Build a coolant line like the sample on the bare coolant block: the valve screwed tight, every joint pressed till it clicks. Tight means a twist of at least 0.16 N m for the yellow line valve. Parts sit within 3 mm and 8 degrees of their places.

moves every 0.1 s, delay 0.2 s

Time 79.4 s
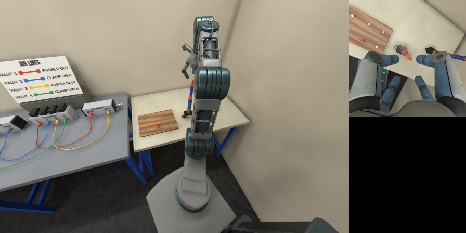C548 R530591412501595532600500498060t500460657i539500657m500540657r460500657e527550322

R500495478519500500500
R499495479519500499500e489515444
R500496479519500499500e489520447
R499497480517500500500e492522453
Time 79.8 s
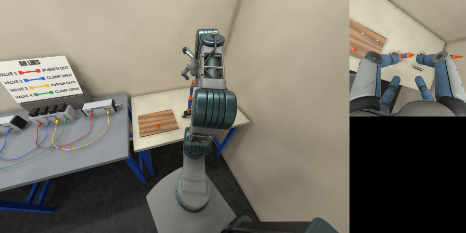C548 R530589404501583555600500498061t500460657i540500657m500540657r460500657e524552302

R500498488510500500500e496515472
R500499496503500500500
hold
hold
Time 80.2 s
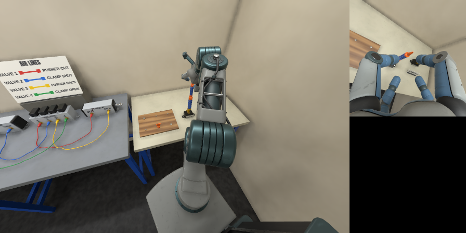C548 R530587398501570571600500498061t500460657i540500657m500540657r460500657e520560284

hold
hold
hold
hold
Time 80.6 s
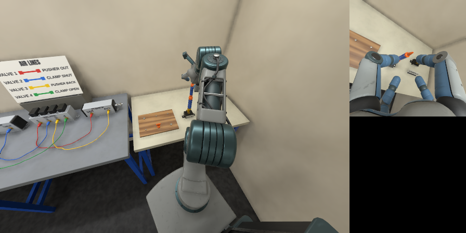C548 R530587398501571571600500498061t500460657i540500657m500540657r460500657e520560283

hold
hold
hold
hold
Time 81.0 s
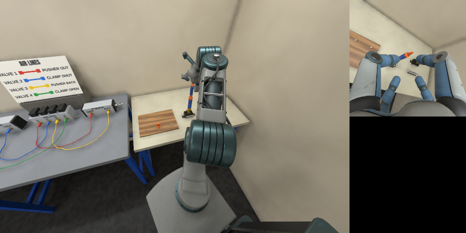C548 R530587398501571571600500498061t500460657i540500657m500540657r460500657e520560283

hold
